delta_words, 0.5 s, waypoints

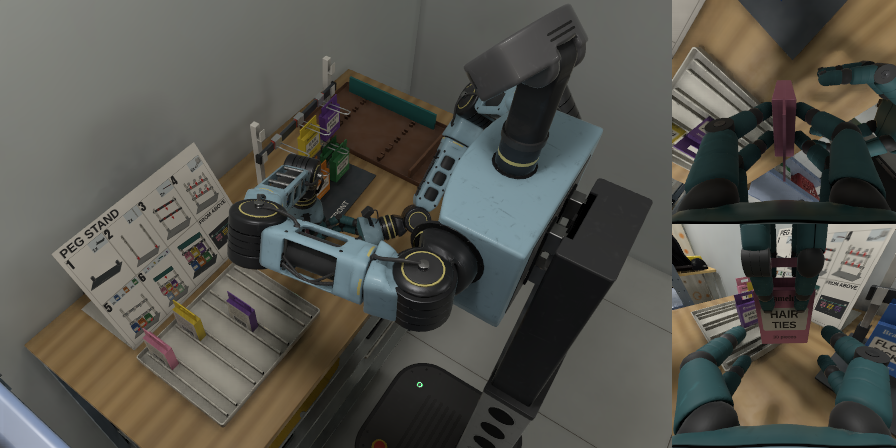R -16 1113 844, -96 21 -20, -20 0 98, 78, tips 19 -47 131, 19 47 131, -19 47 131, -19 -47 131. L -69 1072 833, 0 100 0, 98 0 20, 17, tips 19 17 131, 19 -17 131, -19 -16 131, -19 17 131. Base. Camera 2015, 0 77 63, 100 0 0

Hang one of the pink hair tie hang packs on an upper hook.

R left 49 up 3 near 10 ccw 1 open 1t500500500i500501500m500500500r500499500 L right 0 close 15t500494498i500509497m500511496r500490497 B500500500
